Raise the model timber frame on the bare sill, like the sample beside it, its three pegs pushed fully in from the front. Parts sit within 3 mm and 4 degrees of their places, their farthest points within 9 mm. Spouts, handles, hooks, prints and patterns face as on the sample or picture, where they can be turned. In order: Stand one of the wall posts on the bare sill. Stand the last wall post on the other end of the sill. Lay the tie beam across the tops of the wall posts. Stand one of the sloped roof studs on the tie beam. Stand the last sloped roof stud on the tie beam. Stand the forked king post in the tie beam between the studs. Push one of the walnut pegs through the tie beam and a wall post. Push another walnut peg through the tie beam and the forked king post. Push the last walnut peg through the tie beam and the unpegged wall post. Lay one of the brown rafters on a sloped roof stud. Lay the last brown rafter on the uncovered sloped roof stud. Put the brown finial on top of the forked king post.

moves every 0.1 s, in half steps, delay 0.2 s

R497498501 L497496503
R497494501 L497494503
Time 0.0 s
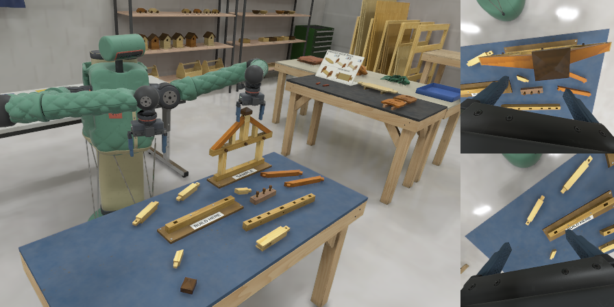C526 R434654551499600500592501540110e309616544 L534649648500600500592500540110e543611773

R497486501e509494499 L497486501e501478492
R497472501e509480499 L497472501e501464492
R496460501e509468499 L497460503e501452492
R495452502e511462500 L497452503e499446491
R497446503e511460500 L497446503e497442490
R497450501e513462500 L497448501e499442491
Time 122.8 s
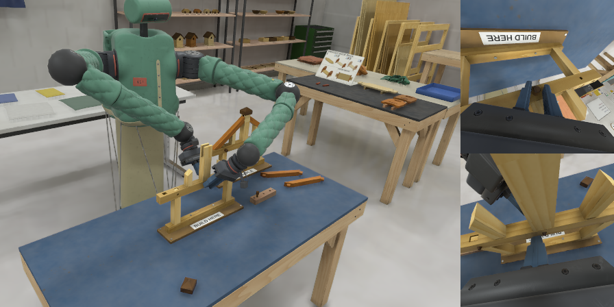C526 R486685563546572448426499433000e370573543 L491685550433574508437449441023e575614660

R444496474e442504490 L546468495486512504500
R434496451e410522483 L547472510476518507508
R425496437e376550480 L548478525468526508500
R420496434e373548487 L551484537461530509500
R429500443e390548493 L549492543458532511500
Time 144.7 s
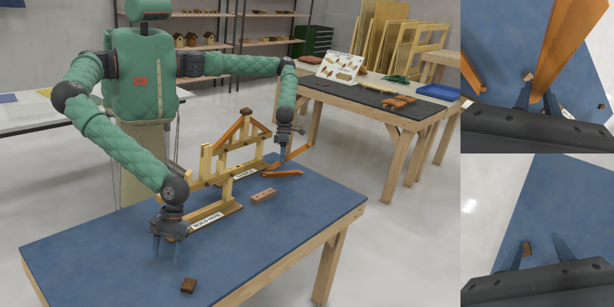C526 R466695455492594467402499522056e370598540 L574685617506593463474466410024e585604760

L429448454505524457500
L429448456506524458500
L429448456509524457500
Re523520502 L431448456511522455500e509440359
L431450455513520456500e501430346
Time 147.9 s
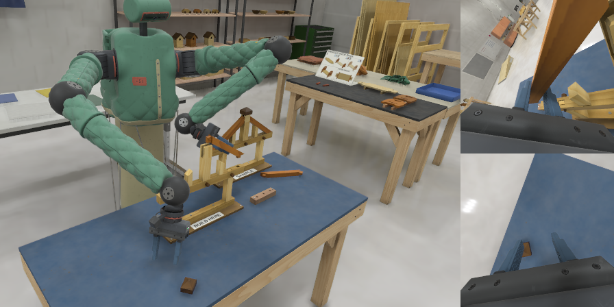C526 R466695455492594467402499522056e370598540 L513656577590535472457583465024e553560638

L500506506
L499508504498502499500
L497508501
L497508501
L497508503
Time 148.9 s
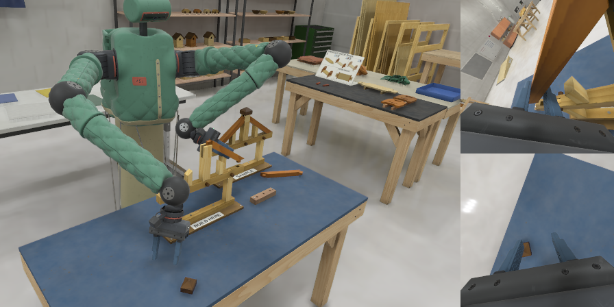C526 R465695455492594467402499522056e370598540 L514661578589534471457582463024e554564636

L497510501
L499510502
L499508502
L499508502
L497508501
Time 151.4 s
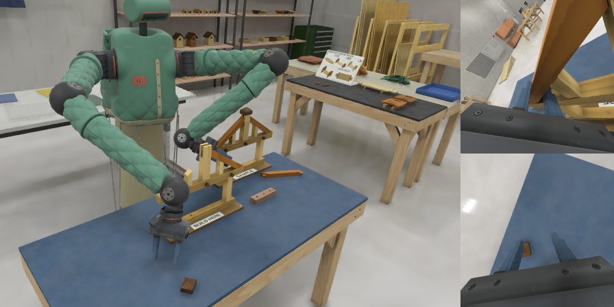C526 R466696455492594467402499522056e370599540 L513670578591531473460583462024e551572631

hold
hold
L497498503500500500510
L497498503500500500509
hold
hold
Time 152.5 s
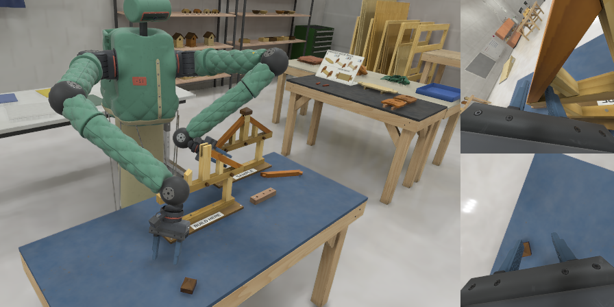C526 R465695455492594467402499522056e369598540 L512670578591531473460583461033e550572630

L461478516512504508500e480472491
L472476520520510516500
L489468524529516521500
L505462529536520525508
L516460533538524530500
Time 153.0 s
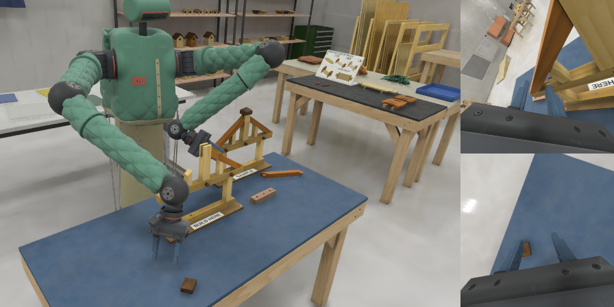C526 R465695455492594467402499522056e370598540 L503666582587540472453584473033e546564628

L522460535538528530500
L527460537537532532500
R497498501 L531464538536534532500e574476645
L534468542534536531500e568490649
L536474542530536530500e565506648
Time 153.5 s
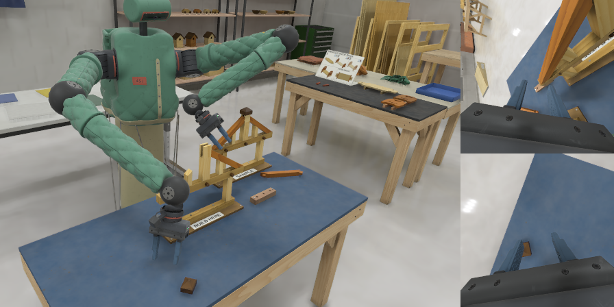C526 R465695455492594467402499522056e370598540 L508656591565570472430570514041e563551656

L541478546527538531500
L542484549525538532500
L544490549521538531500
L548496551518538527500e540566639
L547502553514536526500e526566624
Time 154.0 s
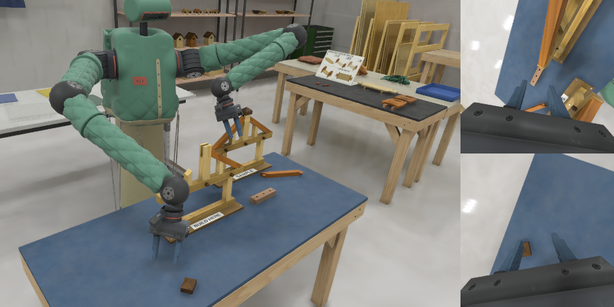C526 R465695455492594467402499522056e370598540 L519651602533591475426541553041e579553698

L549506553512536526500e524594619
L553508555510534525500e519610615
L557516560511532523500e512616610
L562518564509532522500e500610602
L567522568505530523500e488588600
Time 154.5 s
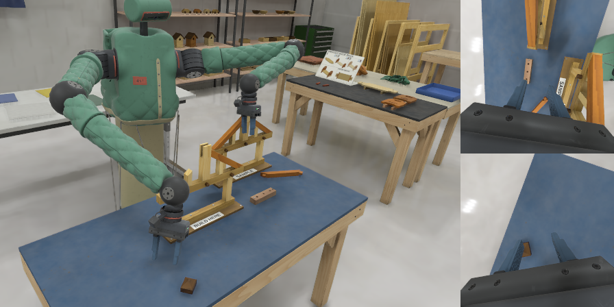C526 R465695455492594467402499522056e369598540 L533653616503598481441518579041e587576735

L572528572503528522500
L572534572503526520500
L571544569503522516500
L570552565502518513500
L565562561500514511500
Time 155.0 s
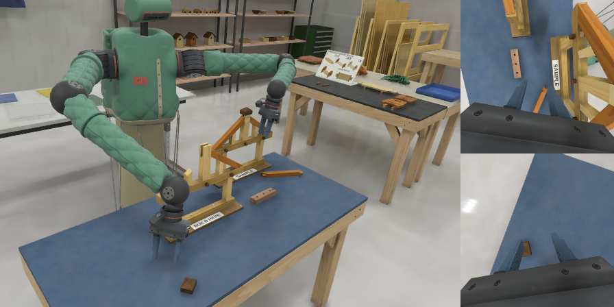C526 R465695455492594467402499522056e369598540 L552661634479597487460504592041e584600764

L564574559501512509500
L557582554500508506500
L550590550501506504500
L545598546499504502500
L543600541499504502500
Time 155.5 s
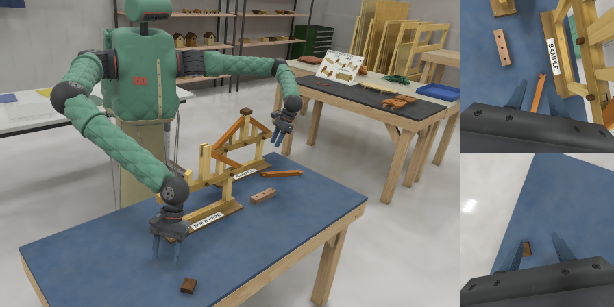C526 R466695455492594467402499522056e370599540 L569680649469595490470501596041e577609779

L535598533
L529594527
L520582522
L512564515500500500500
L504542508
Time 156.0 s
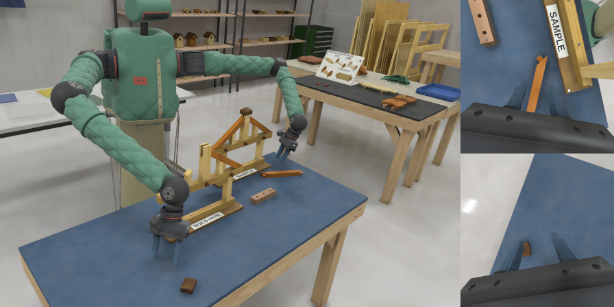C526 R466695455492594467402499522056e370599540 L579707658467594490473500596041e577609781

L499524504
L497510503
hold
hold
hold
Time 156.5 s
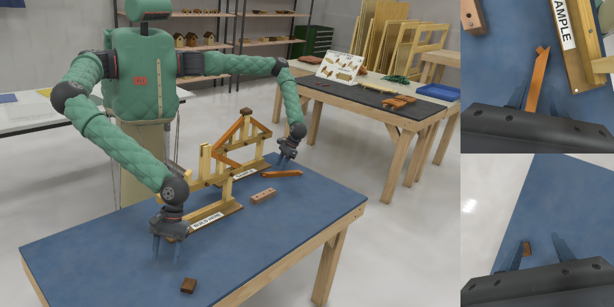C526 R466695455492594467402499522056e370599540 L581716659467594490473500596041e578608778

hold
hold
L496494499
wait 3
L496504501e509506482
L494512500
L492526499500502500500
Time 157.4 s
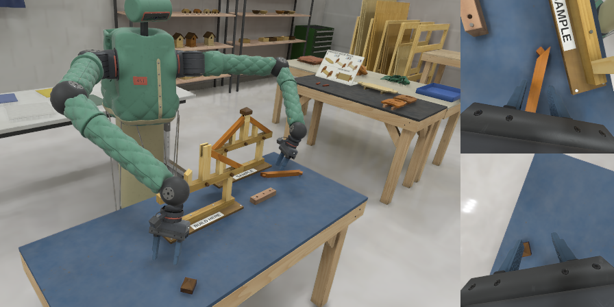C526 R465695455492594467402499522056e370599540 L580715659467594490473500596041e578608777

L490534499
L488538498
L490530499
L492520499
L494510500
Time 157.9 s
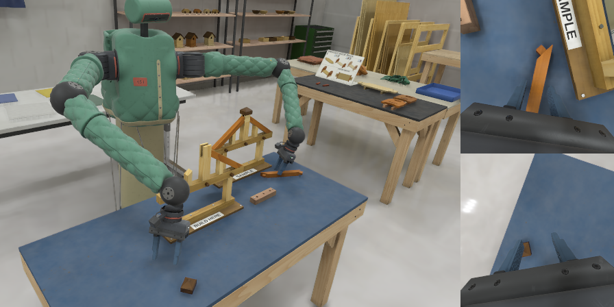C526 R465695455492594467402499522056e369599540 L579723658467594491474500596041e580609773

L496502501
hold
hold
L499496502500500500460
hold
hold
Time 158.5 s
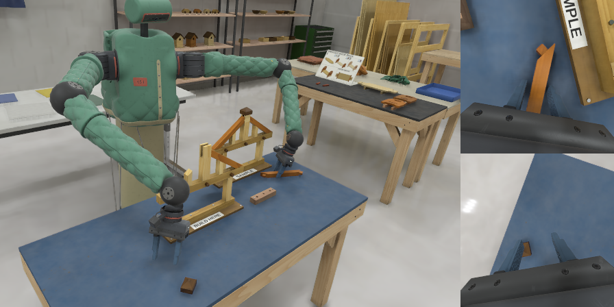C526 R465695455492594467402499522056e369599540 L578727658467594491474500596041e581608771

hold
hold
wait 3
L497488501502500501500
L496476499504498501500
L494460492507494505500
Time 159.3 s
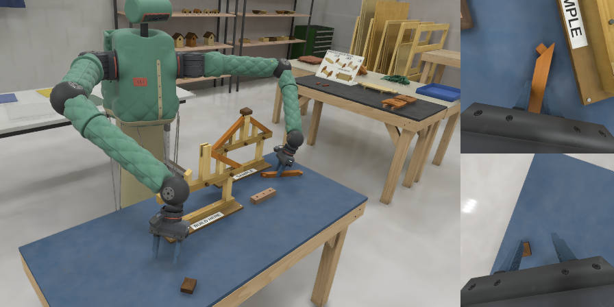C526 R465695455492594467402499522056e369599540 L578727658467594491474500596024e581608771

L493446485511488510500
L490436469518484515500
L487432453523480519500
Re523518502 L482432436529476521500e532488403
Re523518502 L478436429533474522500e532490390
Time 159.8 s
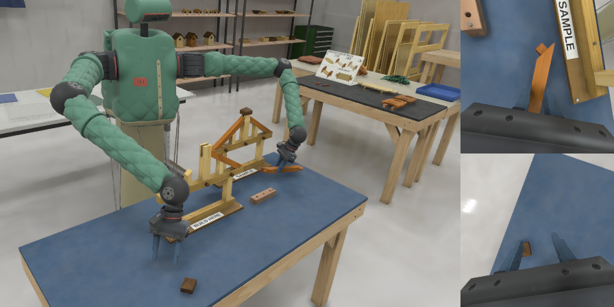C526 R465695455492594467402499522056e369599540 L577717655461592496466490594024e582607769

L476442424534476523500
L473444420535476521500
L470446417538478520500
L467448418538478518500
L463450417537480515500
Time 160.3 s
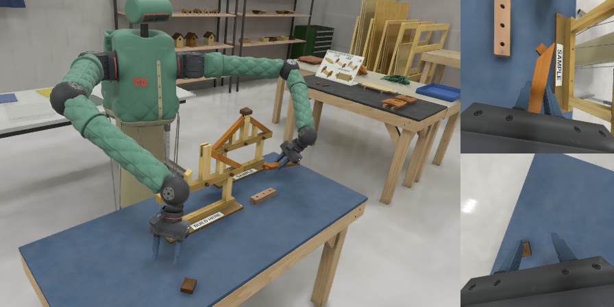C526 R466695455492594467402499522056e369599540 L572701636443582511452457576024e588604746

L458450415537480515500
L453450416538482513500e499492364
L451448417538484513500e493488368
L447446416537486511500e488492364
L444448419537488511500e482494375
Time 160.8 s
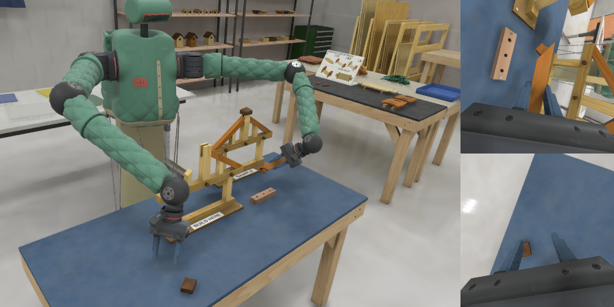C526 R466695455492594467402499522056e369599540 L564690616430568523449430550024e591601717

L439448419535490510500e478498376
L436448418533490508500e474500376
L433448419532492507500e470502381
L430450420532494507500e464504379
L427448419530494506500e460504380
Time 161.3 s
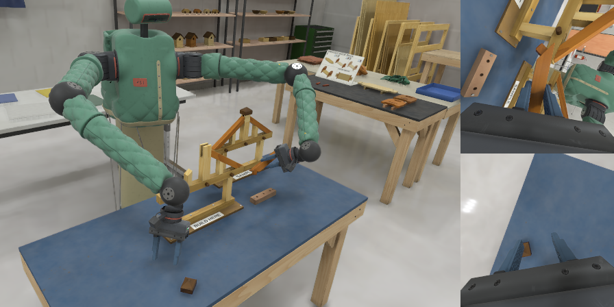C526 R465695455492594467402499522056e369598540 L549677593421550535453414518024e587597689

L425448418528494504500e456502385
L420446419527496503500e452502390
L420448421524498504500e447506390
L417450422524498504500e443508391
L415450423522498504500e440506398
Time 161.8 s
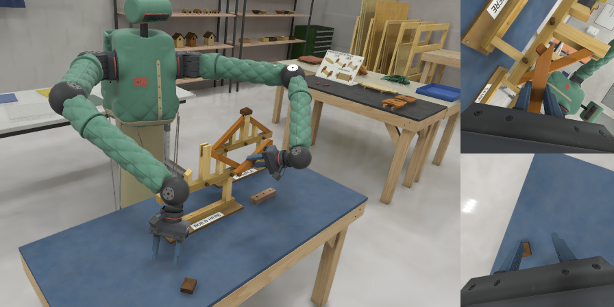C526 R465695455492594467402499522056e369598539 L529664570417535543457410489024e578594665

L413452429518498502500e439506402
L408454431516498502500e437506408
L402454436515498501500e435508407
L398456441514498503500e435512414
L393462450512500502500e435514420
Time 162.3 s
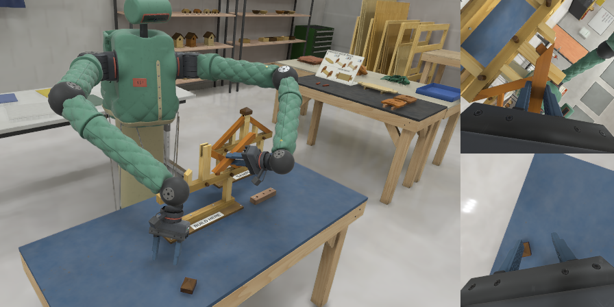C526 R465695455492594467402499522056e369598539 L507652550416524548459413472024e565592643

L391466455510500501500e435510426
L389476465e440514434
L392488475504498501500e445520440
L410508485504498501500e450524449
L426526493e456534455
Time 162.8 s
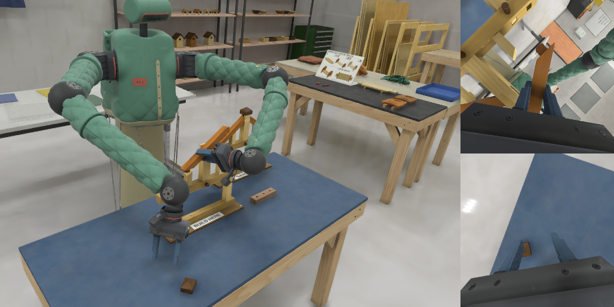C526 R465695455492594467402499522056e369598540 L480643537415518550460416464024e552590628

L452540498
L470548500
L487538502
L494526504501500498500
L499508504
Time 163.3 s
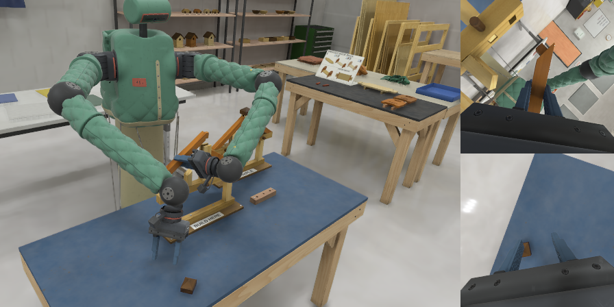C526 R465695455492594467402499522056e369598540 L464650534415517550461416462024e546594621

hold
hold
hold
hold
hold
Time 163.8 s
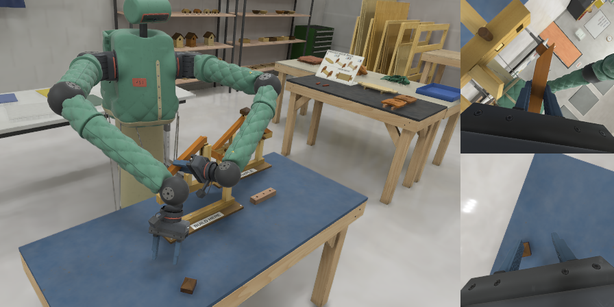C526 R465695455492594467402499522056e369598540 L462655534415517550461416462024e545596620

hold
L501498503
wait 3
L499500504
L499504504
L496508505501498498500
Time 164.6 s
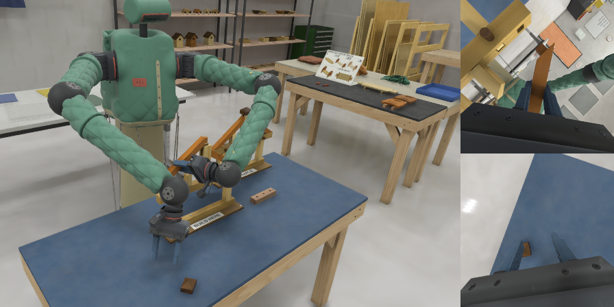C526 R465695455492594467402499522056e369598539 L463655534415517550461416462024e545597621

L496508505
L499508504501498498500
L499508504
L499508504
L497508501
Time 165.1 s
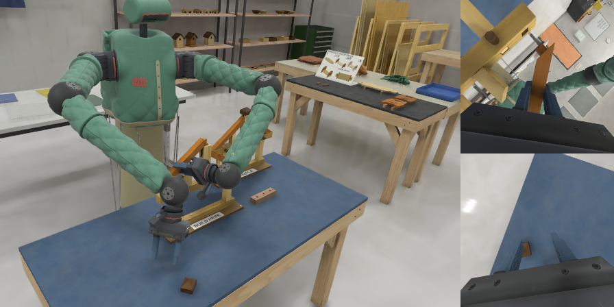C526 R465695455492594467402499522056e369598540 L463658535415518549460417461024e546597621

L499510502
L499510502
L499508502e481522483
L497508501e479518482
L497508503
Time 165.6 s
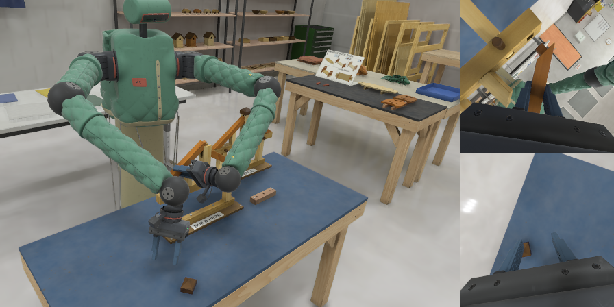C526 R465695455492594467402499522056e369598540 L463661535415518549460417460024e546599620

L499508504
L499508502
L499508502
L499510502
L499510502
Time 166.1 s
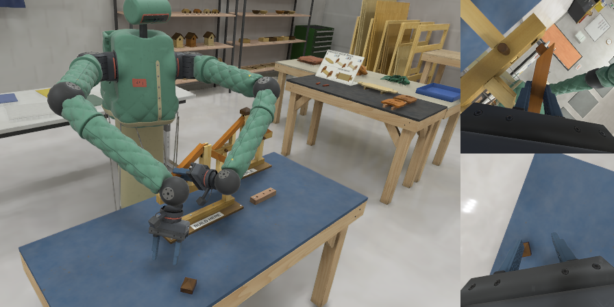C526 R465695455492594467402499522056e369598539 L463663535415518549460417460024e545600620

L499508502
L497508503
L497508503
L499508502
L499508502
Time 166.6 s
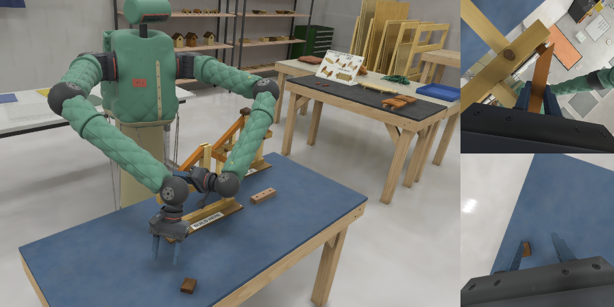C526 R465695455492594467402499522056e369598540 L462666535415518549460417461024e544602619

L499510504497500501500
L499510504496502501500
L501510504
L499508502496502501500
L499506504
